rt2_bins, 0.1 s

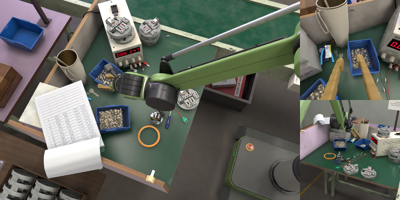R 1008 60 109, 65 -21 -73, -21 -97 9, 36. Camera 635 425 1040, 17 -35 -92, -93 -37 -3

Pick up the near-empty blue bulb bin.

0 129 127 123 128 128 128 160
